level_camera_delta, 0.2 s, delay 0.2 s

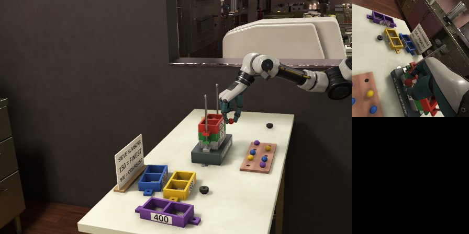R 181 459 1372, -1 100 -1, -93 -1 -38, 7, tips 15 31 124, 15 63 125, 6 44 64, -10 41 57, -22 41 52. Base. Camera 1375, -1 31 95, 100 5 0

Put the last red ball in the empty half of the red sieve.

R439481532500500500493t501512497i502489496m500500499r500501499l500500499 B500500500
